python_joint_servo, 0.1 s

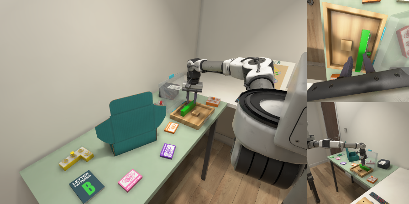R joints 81 98 -109 63 -75 77 46, 642 -513 87, 0 -1 -100, 93 38 -1, 30. Torso joints 663. Base. Camera 255 317 599, 55 -67 -50, -78 -62 -2
arm.servo_j([1.421, 1.706, -1.897, 1.099, -1.310, 1.345, 0.810])
arm.gripper.move(0.030)
torso.move(0.663)
base.move(0.000, 0.000, 0.000)

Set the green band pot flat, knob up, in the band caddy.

arm.servo_j([1.397, 1.710, -1.913, 1.071, -1.293, 1.345, 1.045])
